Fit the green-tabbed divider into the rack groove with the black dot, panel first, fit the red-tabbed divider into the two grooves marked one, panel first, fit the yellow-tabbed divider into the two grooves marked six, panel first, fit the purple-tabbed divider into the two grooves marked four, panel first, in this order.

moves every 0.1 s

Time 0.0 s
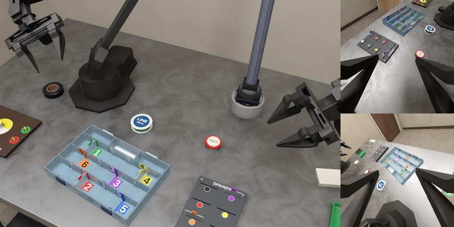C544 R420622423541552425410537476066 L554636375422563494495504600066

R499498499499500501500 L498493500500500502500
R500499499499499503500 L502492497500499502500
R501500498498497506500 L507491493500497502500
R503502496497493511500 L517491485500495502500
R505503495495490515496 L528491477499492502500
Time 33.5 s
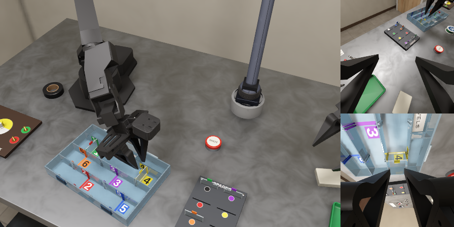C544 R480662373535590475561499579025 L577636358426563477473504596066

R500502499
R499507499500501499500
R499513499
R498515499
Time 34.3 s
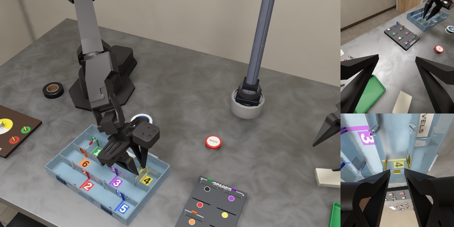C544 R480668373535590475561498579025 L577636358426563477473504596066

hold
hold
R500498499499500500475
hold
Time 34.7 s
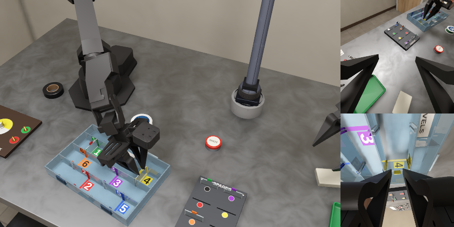C544 R480669373535590475561498579015 L577636358426563477473504596066

hold
hold
R500497499498500499500
R500493498497500498500
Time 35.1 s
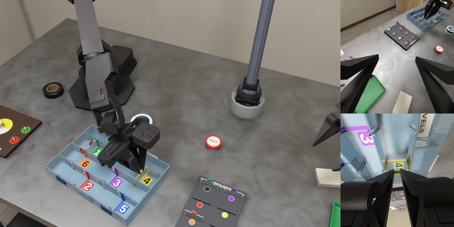C544 R480669373535590475561498579011 L577636358426563477473504596066

R500488497495500496500
R500481496494501496500
R501473495
R501465495
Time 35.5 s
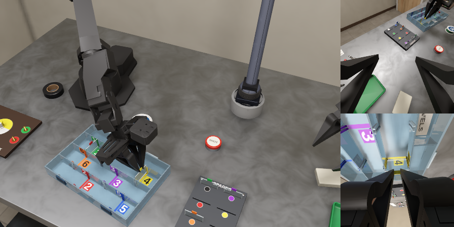C544 R480666373538589473561498579011 L577636358426563477473504596066

R501463495
R501464495
R501469495
hold
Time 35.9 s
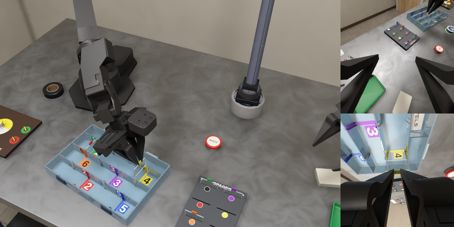C544 R480659373538589473562498579011 L577636358426563477473504596066

R501482495
R501485495
hold
R501486495496500499500
hold
R500486495
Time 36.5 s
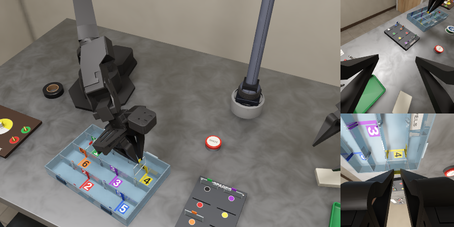C544 R480658373538589473561498579011 L577636358426563477473504596066

R496485499
R489482503497500500500
R478480507497500501500
R466480511497500502500
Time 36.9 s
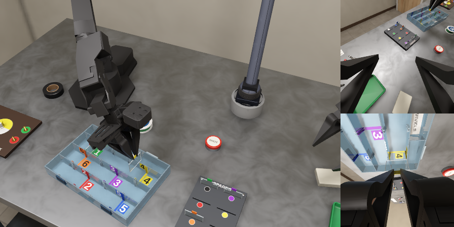C544 R476655375537589472561499579011 L577636358426563477473504596066

R455483514496500502500
R447487517495501502500
R443492518495501502500
R441494519495501502500
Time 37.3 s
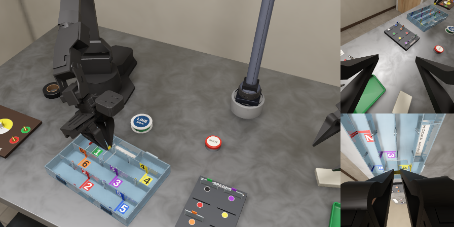C544 R461653379535589470560504580011 L577636358426563477473504596066

R442495519496501502500
R444497518496502502500
R454504515
R466511511498502501500
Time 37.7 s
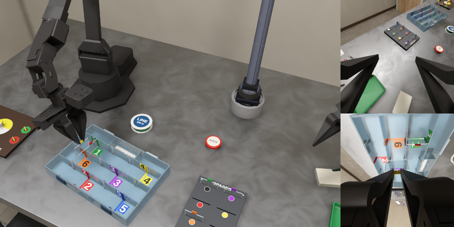C544 R441654386532589467561508579011 L577636358426563477473504596066

R481513506
R491512502
R497509500
hold
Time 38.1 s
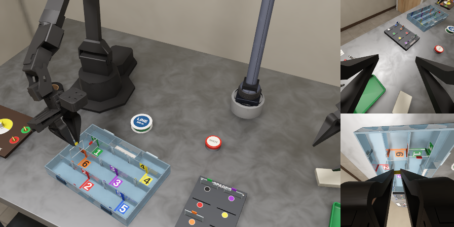C544 R437658387531589466561508579011 L577636358426563477473504596066

R499501499
hold
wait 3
R500501499500501500500
R500503499
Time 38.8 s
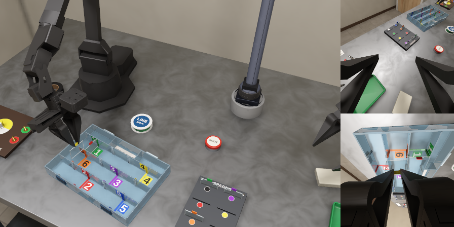C544 R437659387531589466561508579011 L577636358426563477473504596066

R500504499
R500504499
R501504499
R502503500
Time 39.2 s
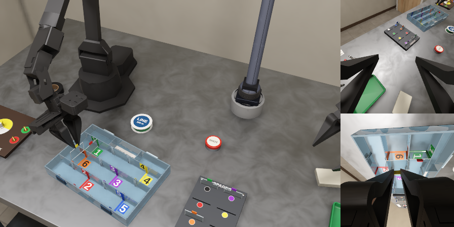C544 R437661387531589467562508578011 L577636358426563477473504596066

R502503500
R502503500
R500503498
R499502495
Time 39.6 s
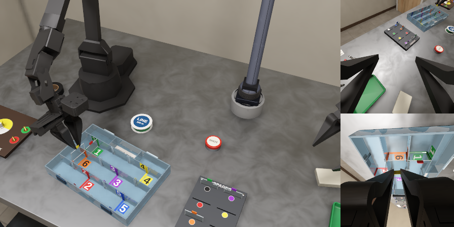C544 R437662387531589467562508578011 L577636358426563477473504596066

R498500495
hold
hold
hold
R498498494500500498500
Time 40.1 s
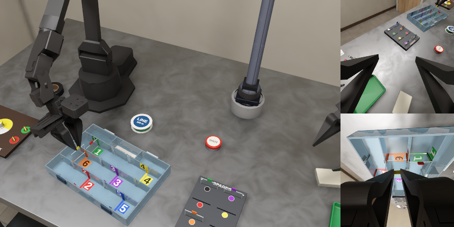C544 R437663387531589468562507578011 L577636358426563477473504596066

R497501494501501496500
R497505494502501495500
R498508494502501496500
R499509497502500498500
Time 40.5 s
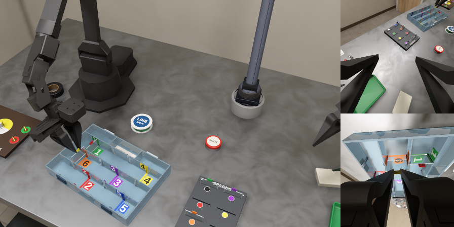C544 R437665387534589470562502578011 L577636358426563477473504596066

R500509499501500499500
R499508499
R499507499
R500505499
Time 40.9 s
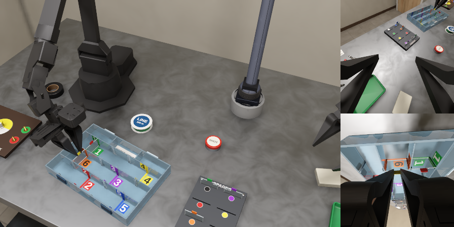C544 R437668387536589472562500579011 L577636358426563477473504596066

hold
R499499498
R498497497499500500514
R498496496
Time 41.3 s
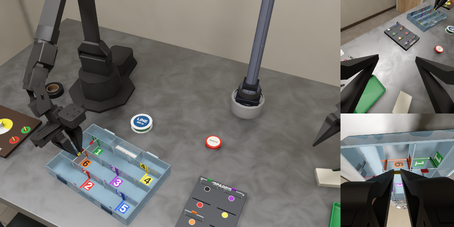C544 R437669387536589471562500578011 L577636358426563477473504596066

hold
hold
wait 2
R498487495498500501500
R499477494497500501500
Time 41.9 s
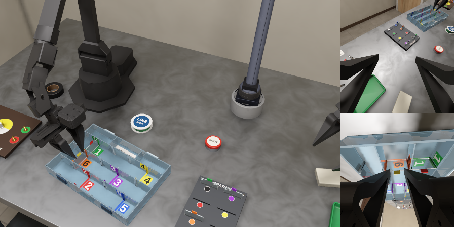C544 R437669387536589472562499579025 L577636358426563477473504596066

R504464493497502501500
R512457491497504501500
R528465489499510501500
R543477486501515502500
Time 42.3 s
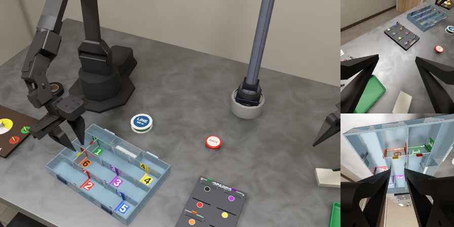C544 R440660386535589471567498574025 L577636358426563477473504596066

R554487482501518502500
R559490477501519502500
R560490476500519502500
R560491477500520502500
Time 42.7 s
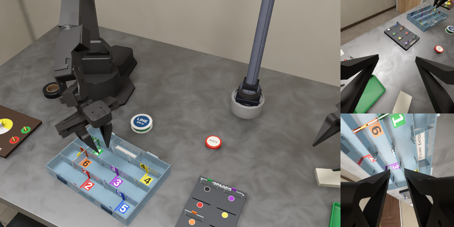C544 R459658381526591469583495555025 L577636358426563477473504596066

R561492480500519502500
R561493481499519502500
R561494481499519502500
R561494480499519502500
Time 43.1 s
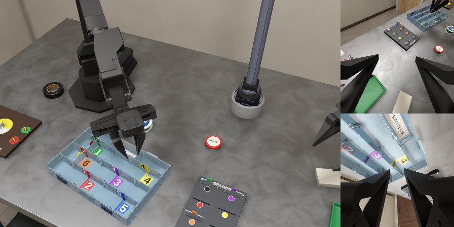C544 R478658376516593467595494531025 L577636358426563477473504596066

R560494480498519502500
R559494480498520501500
R558493481497520501500
R558492481497520501500
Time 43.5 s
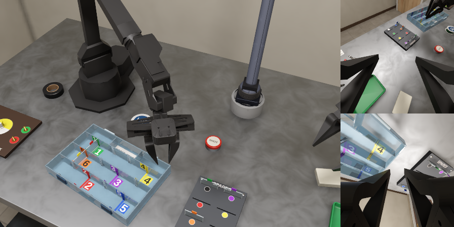C544 R497658371506593464600495506025 L577636358426563477473504596066

R558491481496520501500
R558491481496520501500
R558491480495520501500
R557490480495521500500
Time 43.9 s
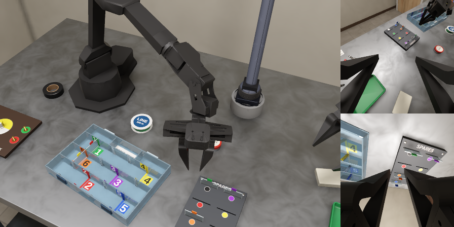C544 R515658366496592462598497481025 L577636358426563477473504596066

R556490480494521500500
R553491482494519500500
R544496486494515500500
R533501489495512499500
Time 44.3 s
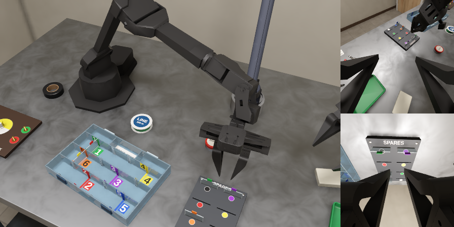C544 R530657361487591460592496461025 L577636358426563477473504596066

R520506493
R509508497498504499500
R503504498
hold
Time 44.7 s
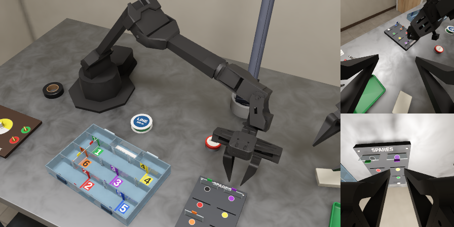C544 R536662360483590460588496453025 L577636358426563477473504596066

hold
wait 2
R502500499
R502504500
R502510500
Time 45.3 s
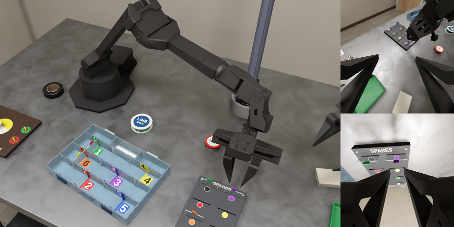C544 R536663360483590460588496453025 L577636358426563477473504596066

R502512500
R502512500
R501508499
R501503499
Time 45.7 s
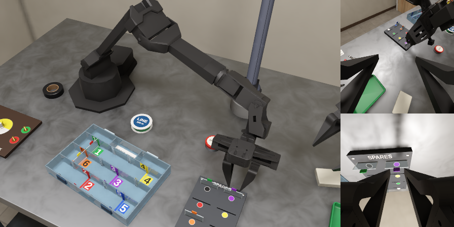C544 R536668360483590460588496453025 L577636358426563477473504596066

hold
hold
hold
R502495499498500499475
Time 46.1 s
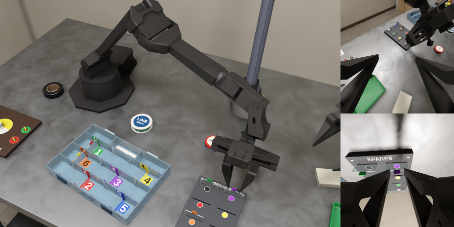C544 R536669360483590460588496453025 L577636358426563477473504596066

hold
R502495499
hold
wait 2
R502490498
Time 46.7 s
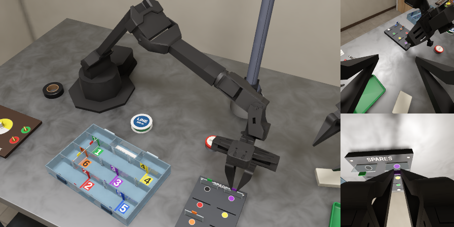C544 R536670360483590459588496453011 L577636358426563477473504596066

R504481497497500497500
R504473497497500496500
R505467497
R505459497
R504452497
R504450497
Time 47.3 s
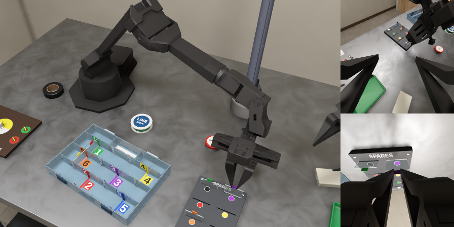C544 R536666360482590460588496453011 L577636358426563477473504596066

R504454497
R504460497
hold
hold
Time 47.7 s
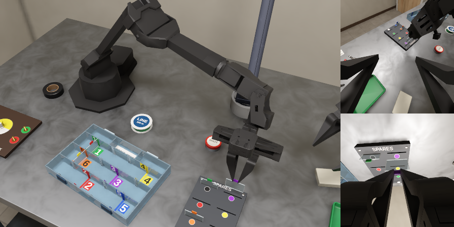C544 R536660360483590460588496453011 L577636358426563477473504596066

hold
hold
R499473499497497496500
R494471500498495497500
R486468502499490497500
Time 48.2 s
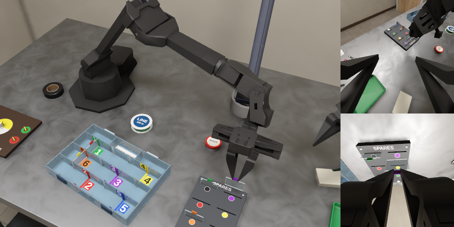C544 R536659360483590459589496454011 L577636358426563477473504596066

R480467502500486498500
R475469502500482497500
R472474504500480497500
R470479506500479497500
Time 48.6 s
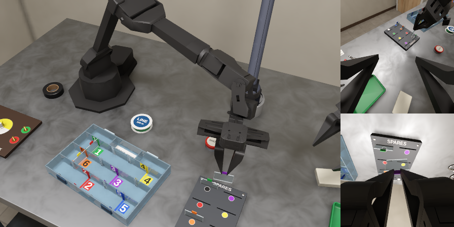C544 R529655362489591460595498470011 L577636358426563477473504596066

R469483507499479497500
R468484507499478497500
R468484506498478497500
R468484506498478497500
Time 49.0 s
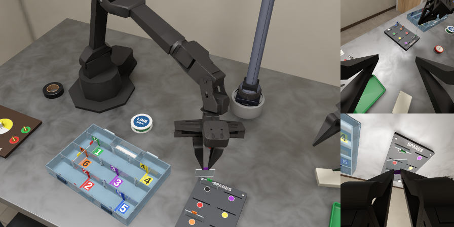C544 R518654365500592461600499500011 L577636358426563477473504596066

R468485506497478497500
R468486507496478497500
R468486506496478497500
R469487505495479497500
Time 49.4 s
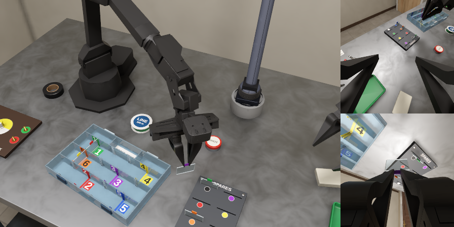C544 R507654367511592462596500527011 L577636358426563477473504596066

R469487505495479498500
R469488506494479498500
R469488507494479498500
R469488507493480497500
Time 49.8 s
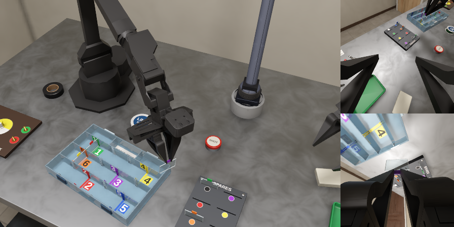C544 R497654370520591463586502552011 L577636358426563477473504596066

R468488506493480497500
R468488505492481497500
R469490504492482498500
R475495503493486498500
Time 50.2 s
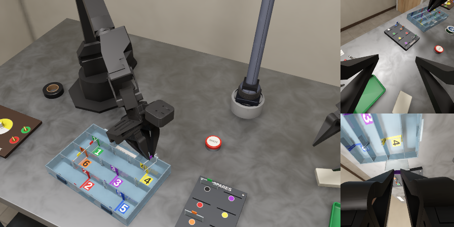C544 R486653372530588464569506572011 L577636358426563477473504596066

R481501502494489498500
R488509501497494498500
R493512500
R497510500500500499500
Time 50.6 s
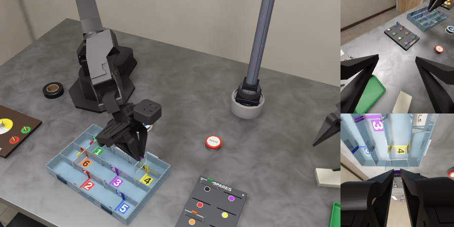C544 R480656373534587464561508579011 L577636358426563477473504596066

hold
R500502499
hold
hold
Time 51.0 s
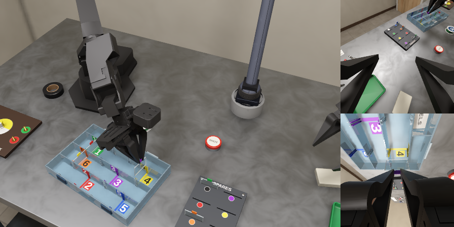C544 R480658373534587465561507579011 L577636358426563477473504596066

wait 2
R501500500
R501502500499500499500
R501504500
R501504500
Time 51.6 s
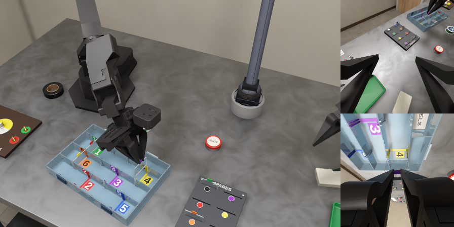C544 R480659373534587465561507579011 L577636358426563477473504596066

R501504500
R502503500
R502503501
R502503501
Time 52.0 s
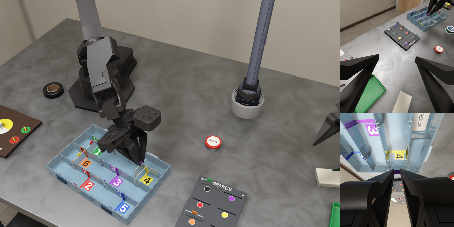C544 R480661374535587465562507578011 L577636358426563477473504596066

R502501498499500499500
R502500495499500499500
hold
R501497494
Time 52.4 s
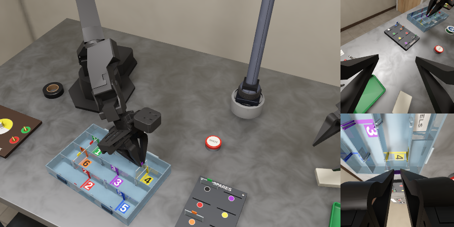C544 R481662374535587465561507579011 L577636358426563477473504596066

hold
hold
hold
R500497494500500498500
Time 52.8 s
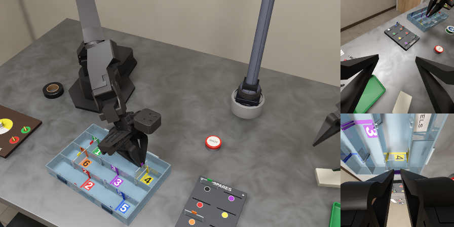C544 R481663374535587466561506579011 L577636358426563477473504596066

R500500494502500496500
R500504494504500496500
R500506493503501496500
R499508496502501497500
